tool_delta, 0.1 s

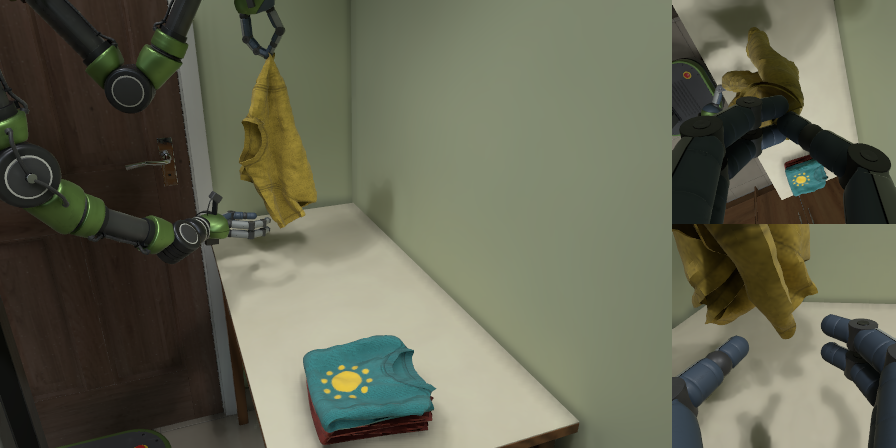R -204 499 1184, 82 14 56, 56 1 -83, 54, tips 0 -36 146, 12 36 147, -12 36 147. L -161 111 1275, 19 98 7, 98 -19 -11, 0, tips 0 4 141, 12 -5 145, -12 -4 144. Base. Camera 649, -1 40 92, 100 2 0

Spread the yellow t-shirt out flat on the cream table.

R499500526502501499495t500501500i500497500m500497500 L500500500t500485491i500515492m500513493 B500500500
